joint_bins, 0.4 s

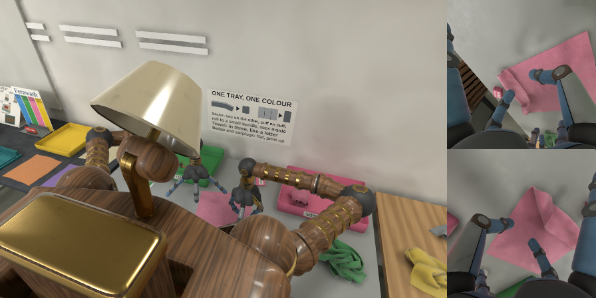R joints 38 87 -99 120 82 -84 -10, 557 -86 922, -1 0 -100, -4 100 0, 48, tips 0 -34 179, 146 0 157, 0 34 179, -146 0 157. L joints 46 91 -104 105 106 -80 -99, 581 182 912, -31 -12 -94, 85 41 -33, 48, tips 0 34 179, 146 0 158, 0 -34 179, -146 0 157. Torso joints 314. Base. Camera -243 -282 1908, 75 29 -60, 35 -94 -1

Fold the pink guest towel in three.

118 126 129 99 131 129 105 63 128 128 128 128 128 128 128 128 128 128 128 128 127 133 126 127 116 140 179 63 128 128 128 128 128 128 128 128 128 128 128 128 132 128 128 128
